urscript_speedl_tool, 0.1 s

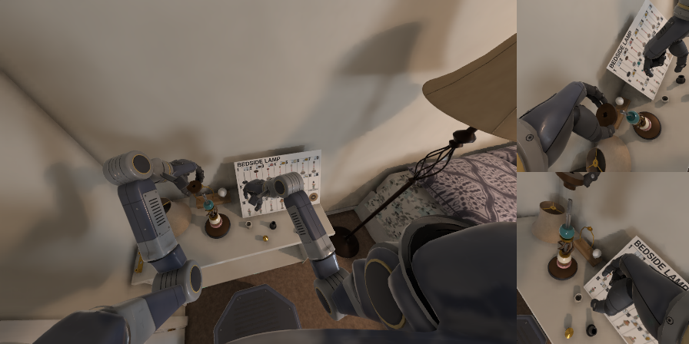R -28 608 345, -16 98 -13, -62 0 79, 35, tips 15 12 124, 14 81 126, 7 44 74, -10 40 66, -21 39 60. L -224 490 345, 0 100 0, -37 0 -93, 46, tips 15 -16 124, 24 -76 125, 6 -76 126, -10 -43 56, -22 -42 51. Base. Camera 832, 0 77 64, 100 0 0

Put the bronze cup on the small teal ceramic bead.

speedl(in_tool([0.000, 0.000, 0.000, 0.00, 0.00, 0.00]), a=5) # right
rq_move(162) # right
set_thumb([0.000, 0.000, 0.000]) # right
set_index([0.000, 0.000, 0.000]) # right
set_middle([0.000, 0.000, 0.000]) # right
set_ring([0.000, 0.000, 0.000]) # right
set_little([0.000, 0.000, 0.000]) # right
speedl(in_tool([0.071, -0.009, 0.011, 0.00, 0.00, 0.00]), a=5) # left
rq_move(172) # left
set_thumb([0.000, 0.000, 0.000]) # left
set_index([0.000, 0.000, 0.000]) # left
set_middle([0.000, 0.000, 0.000]) # left
set_ring([0.000, 0.000, 0.000]) # left
set_little([0.000, 0.000, 0.000]) # left
set_base([0.000, 0.000, 0.00])
